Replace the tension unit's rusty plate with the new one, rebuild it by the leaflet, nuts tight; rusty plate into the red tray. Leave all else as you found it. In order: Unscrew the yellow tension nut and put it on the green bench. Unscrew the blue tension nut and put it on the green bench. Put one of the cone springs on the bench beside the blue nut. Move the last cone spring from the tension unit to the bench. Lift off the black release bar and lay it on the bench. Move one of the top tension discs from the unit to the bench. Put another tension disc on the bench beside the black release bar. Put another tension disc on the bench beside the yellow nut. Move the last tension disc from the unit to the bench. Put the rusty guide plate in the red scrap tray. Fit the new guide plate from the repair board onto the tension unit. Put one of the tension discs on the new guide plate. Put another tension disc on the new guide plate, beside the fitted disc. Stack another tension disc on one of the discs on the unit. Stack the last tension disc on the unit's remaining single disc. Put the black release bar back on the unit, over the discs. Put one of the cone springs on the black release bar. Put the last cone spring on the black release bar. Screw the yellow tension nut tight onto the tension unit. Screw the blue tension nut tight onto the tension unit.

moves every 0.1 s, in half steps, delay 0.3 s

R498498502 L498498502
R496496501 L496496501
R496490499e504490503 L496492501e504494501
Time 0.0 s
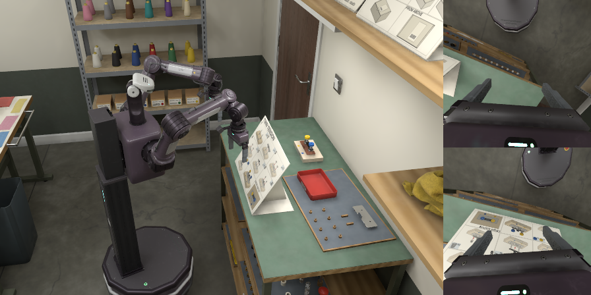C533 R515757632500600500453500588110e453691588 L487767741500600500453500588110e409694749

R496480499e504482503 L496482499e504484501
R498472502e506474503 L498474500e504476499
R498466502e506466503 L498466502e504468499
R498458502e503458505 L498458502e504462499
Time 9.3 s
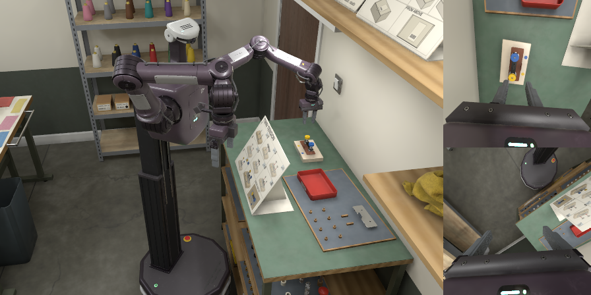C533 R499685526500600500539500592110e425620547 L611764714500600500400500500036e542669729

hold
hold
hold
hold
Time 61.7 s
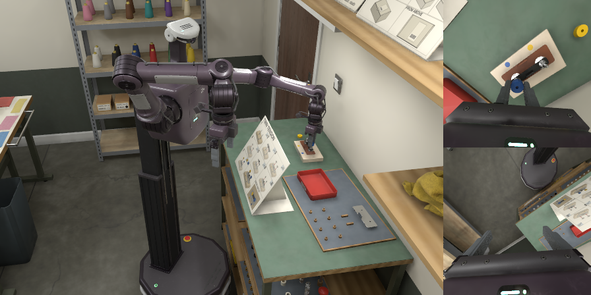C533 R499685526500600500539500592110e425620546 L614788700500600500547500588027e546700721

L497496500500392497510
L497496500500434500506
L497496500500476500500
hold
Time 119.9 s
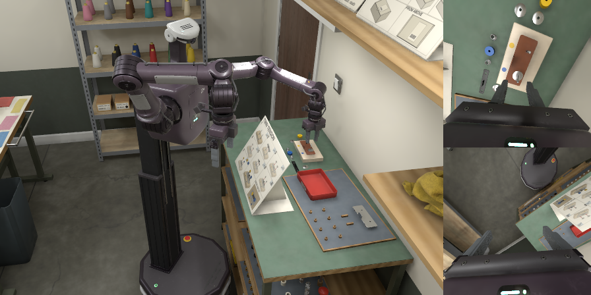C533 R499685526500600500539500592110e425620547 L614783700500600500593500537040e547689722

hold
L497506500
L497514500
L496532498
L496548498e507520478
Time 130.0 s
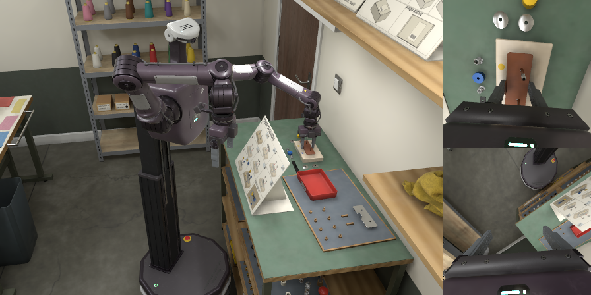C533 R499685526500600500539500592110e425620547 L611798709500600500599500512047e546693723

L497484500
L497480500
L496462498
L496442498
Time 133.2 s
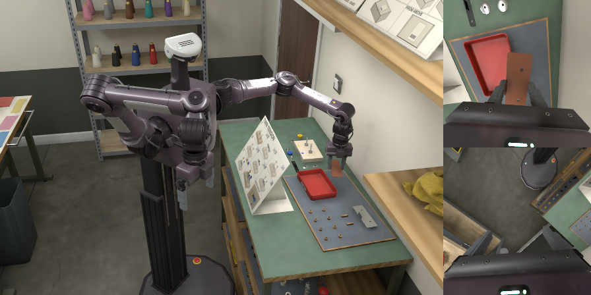C533 R480686474500600500557500582110e412620509 L628775630500600500600500492047e565684664

L474498505500492500500
L447498508500484500500
L426504512500476500500
L419512511500470500500
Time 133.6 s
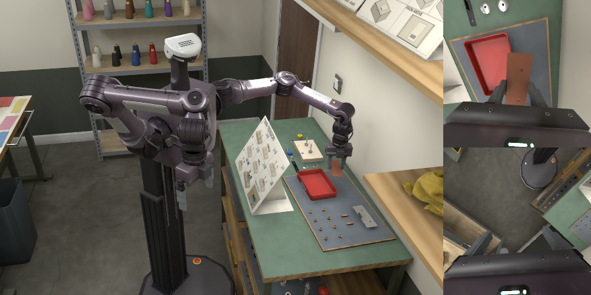C533 R480685474500600500557500582110e412620509 L626775631500600500600500494047e564684666

L437528510500470500500
L464540505499476502500
L484534501499486502500
L496518499
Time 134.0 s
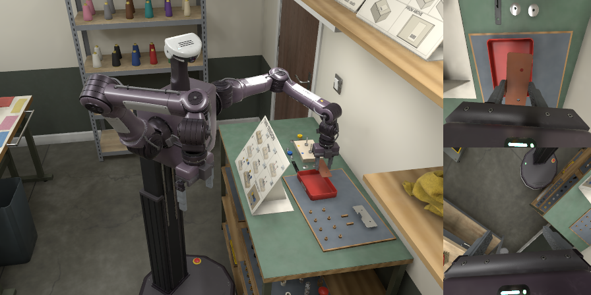C533 R480685474500600500557500582110e412620509 L612778633501600500599499512047e559685677

hold
hold
hold
hold
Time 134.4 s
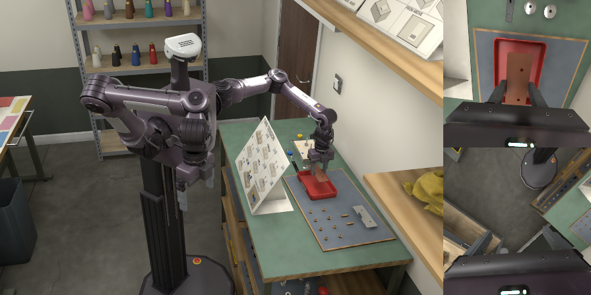C533 R480686474500600500557500582110e412620509 L609784633500600499598500521047e558687679

L498498499
L500498497
hold
hold
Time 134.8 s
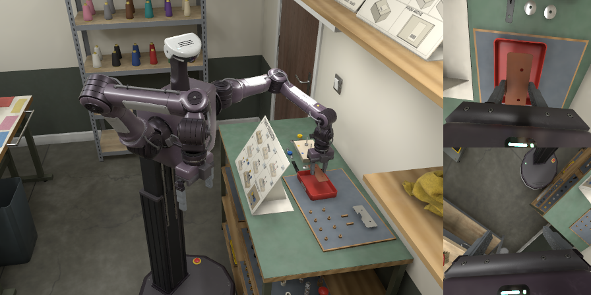C533 R480685474500600500557500582110e412620509 L609784633500600499598500521047e558687679

hold
L496520499
L496544499
L497560500
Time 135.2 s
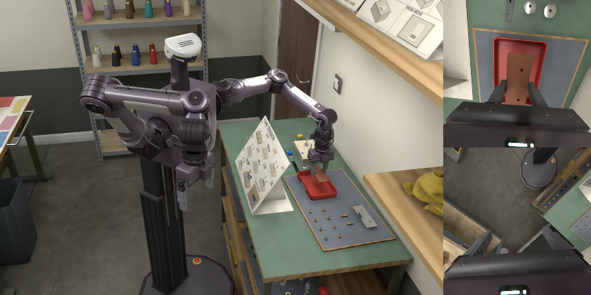C533 R480685474500600500557500582110e412620509 L609784633500600499598500521047e558687679

L498562499
L498552499
L497538500e510510480
L496522502
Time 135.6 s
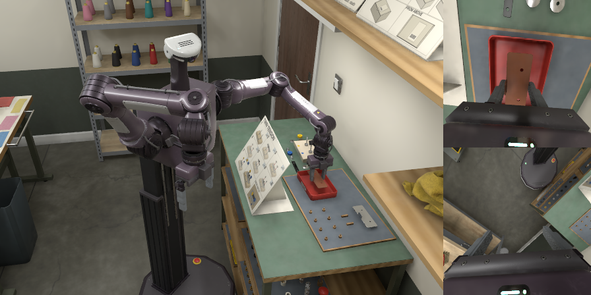C533 R480685474500600500557500582110e412620509 L609795633500600500598501521047e559690676

L497510500501500498511
L497504500
hold
hold
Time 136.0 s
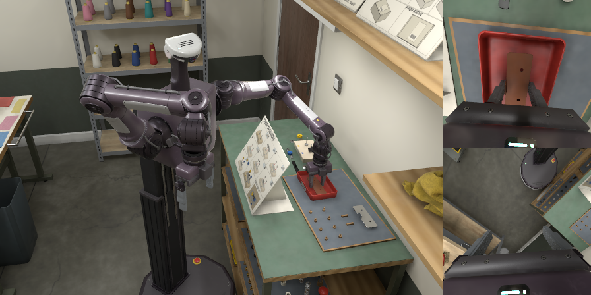C533 R480685474500600500557500582110e412620509 L609803633500600500598500521047e561693673

hold
hold
L497474500
L497450500
L497432500
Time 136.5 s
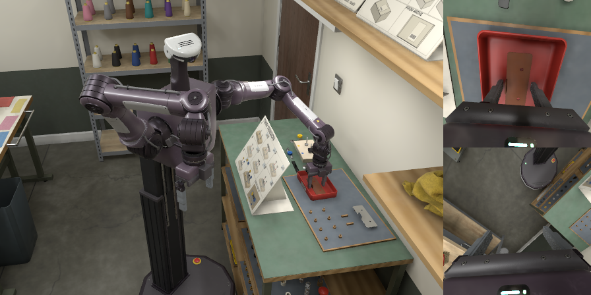C533 R480685474500600500557500582110e412620509 L609803633500600500598500521058e561693673

L496424499
L497422500
L497424500
L498436499
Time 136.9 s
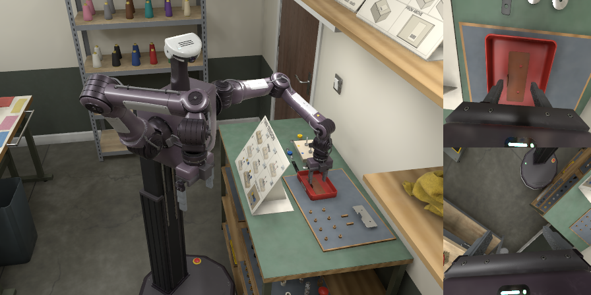C533 R480685474500600500557500582110e412620509 L609794633500600500598500521058e559690676

L498454499
L498474499
hold
hold
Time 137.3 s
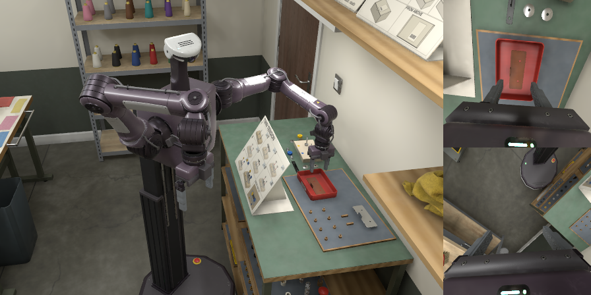C533 R480685474500600500557500582110e412620509 L609777633500600500598500521058e557685680

hold
hold
B501499499
B507494491
B518485478
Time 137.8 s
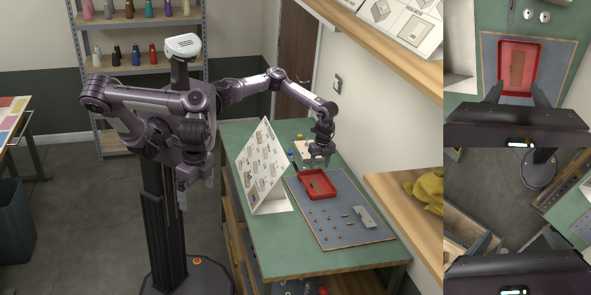C533 R480685474500600500557500582110e412620509 L609775633500600500598500521058e557685680

B528476466
B533471459
B533471459
B528476466
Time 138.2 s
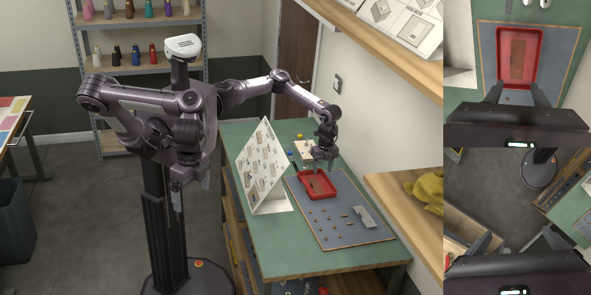C533 R474684466500600499562501578110e409620503 L613776616500600499599500515058e564685664

B517485479
B507494490
B509495489
B520488478
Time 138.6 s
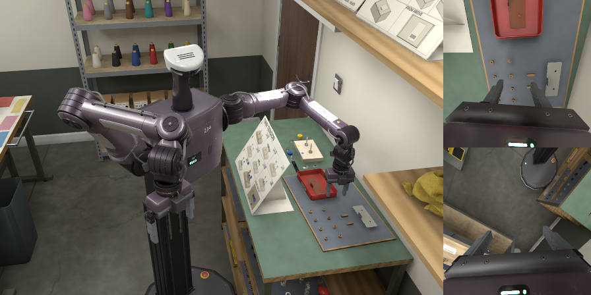C533 R463687443500600501570499572110e402620492 L617775579500600501600500505058e573685637

B530480466
B535476460
B536476461
B530480469
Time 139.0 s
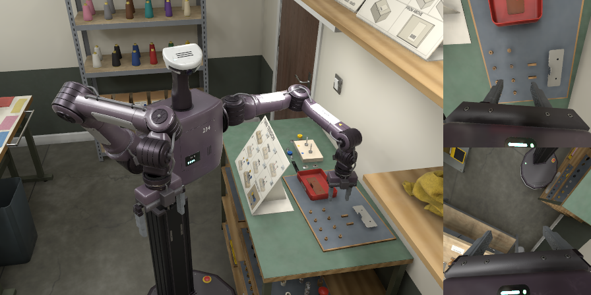C533 R458683444500600498573501568110e400620489 L618775571500600498600500500058e576685629

B518488481
hold
hold
hold
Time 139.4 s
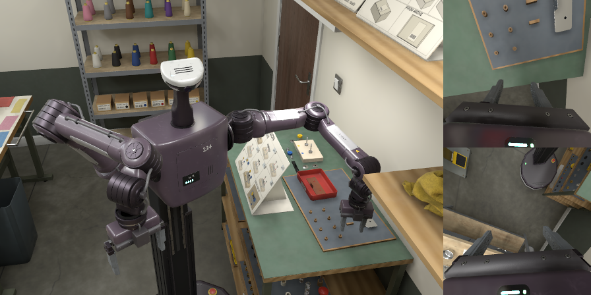C533 R447687418500600502580499560110e394620478 L620776529500600502599500489058e585685596

L502502494
hold
hold
hold
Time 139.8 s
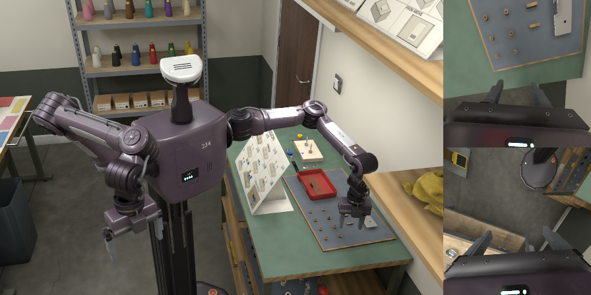C533 R446684426500600499580500560110e393620478 L619775535500600499599500489058e585685595

hold
hold
hold
L516500520500496500504
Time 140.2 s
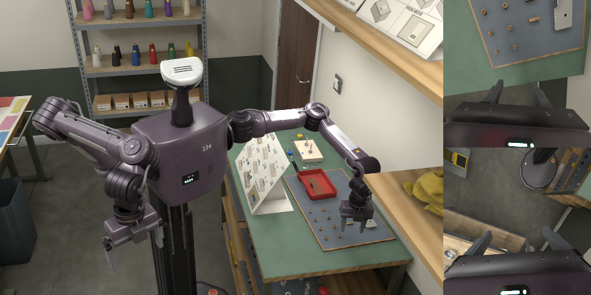C533 R446686421500600500580500560110e393620477 L619775531500600500599500489058e585685594

L533500541500492500500
L546498564500488500500
L554498579500486500500
L557498587500486500500
